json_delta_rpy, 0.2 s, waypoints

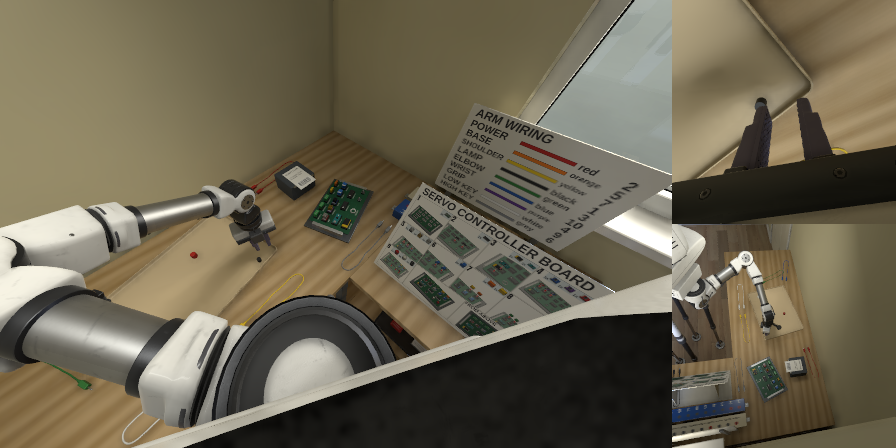R 643 114 72, 0 0 -100, 24 -97 0, 26. Base. Head -15 55. Camera 239 -18 688, 56 -15 -82, -26 -97 0

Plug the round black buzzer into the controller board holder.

{"arm": {"position": {"x": -15.4, "y": 23.6, "z": -6.8}, "rotation": {"roll": 0.0, "pitch": 0.2, "yaw": 5.3}}}
